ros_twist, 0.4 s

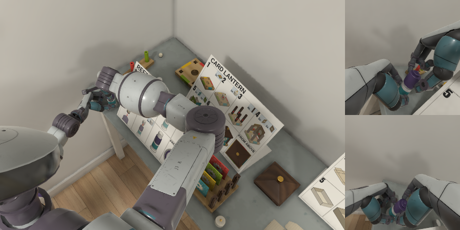R 588 358 102, 1 -1 -100, 64 77 0, 28, tips 21 25 153, 22 92 154, 9 54 92. L 580 363 34, 71 -49 -50, -57 -82 -1, 15, tips 23 -34 153, 24 -83 155, 9 -56 79. Base. Camera 74 -327 1191, 44 29 -85, 55 -83 0

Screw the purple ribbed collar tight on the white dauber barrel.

right_twist: {linear: {x: 0.002, y: 0.000, z: -0.002}, angular: {x: -0.01, y: 0.01, z: 0.83}}
right_gripper: {position: 0.022}
right_thumb: {thumb_x: 0.000, thumb_y: 0.010, thumb_z: 0.000}
right_index: {index_x: 0.003, index_y: -0.010, index_z: 0.000}
right_middle: {middle_x: 0.000, middle_y: 0.000, middle_z: 0.000}
left_twist: {linear: {x: 0.000, y: 0.000, z: 0.000}, angular: {x: 0.00, y: 0.00, z: 0.00}}
left_gripper: {position: 0.000}
left_thumb: {thumb_x: 0.000, thumb_y: 0.000, thumb_z: 0.000}
left_index: {index_x: 0.000, index_y: 0.000, index_z: 0.000}
left_middle: {middle_x: 0.000, middle_y: 0.000, middle_z: 0.000}
cmd_vel: {linear: {x: 0.000, y: 0.000}, angular: {z: 0.000}}
